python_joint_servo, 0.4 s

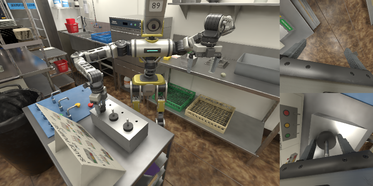R joints 74 66 -76 104 -97 90 142, 427 -330 127, 0 0 -100, -97 26 0, 62. L joints 134 37 -114 86 123 -97 44, 452 199 372, 0 0 -100, 0 100 0, 110. Torso joints 467. Base. Camera 1055 -130 646, -83 4 -55, 5 100 0
right.servo_j([1.289, 1.153, -1.335, 1.810, -1.687, 1.575, 2.472])
right.gripper.move(0.062)
left.servo_j([2.332, 0.641, -1.992, 1.509, 2.154, -1.685, 0.773])
left.gripper.move(0.110)
torso.move(0.467)
base.move(0.000, 0.000, 0.000)

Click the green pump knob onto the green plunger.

right.servo_j([1.323, 1.156, -1.312, 1.816, -1.661, 1.625, 2.481])
left.servo_j([2.332, 0.642, -1.992, 1.510, 2.154, -1.685, 0.773])
